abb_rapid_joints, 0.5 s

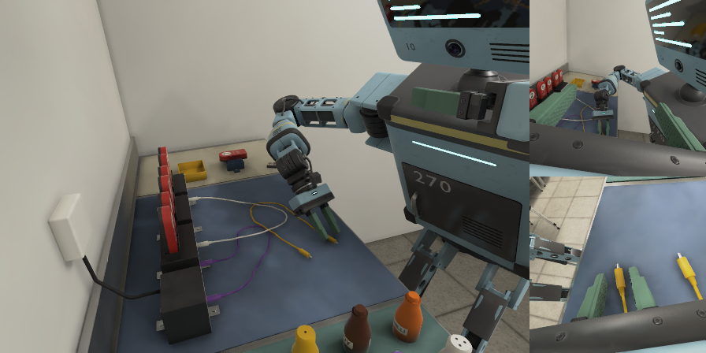R joints 87 81 -81 138 -75 43 -51, 317 -183 23, -2 73 -69, 100 3 0, 32. L joints 93 23 -11 103 -54 84 -22, 408 109 437, -30 -95 -7, -95 30 -4, 110. Torso joints 394. Base. Camera 821 298 527, -49 -75 -44, -83 56 -5
T_ROB_R: MoveAbsJ [86.7,80.6,-80.8,137.8,-74.6,43.4,-51.2], vmax, fine, tool0;
T_ROB_R: g_MoveTo 32.0;
T_ROB_L: MoveAbsJ [93.5,22.9,-11.0,103.2,-53.8,84.1,-21.9], vmax, fine, tool0;
T_ROB_L: g_MoveTo 110.0;
Set_torso [394.1];
Set_base [0.0,0.0,0.0];

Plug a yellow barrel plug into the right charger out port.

T_ROB_R: MoveAbsJ [84.9,79.2,-81.9,136.7,-77.3,42.0,-51.0], vmax, fine, tool0;
T_ROB_L: MoveAbsJ [93.6,22.9,-11.1,103.0,-53.8,84.1,-21.9], vmax, fine, tool0;
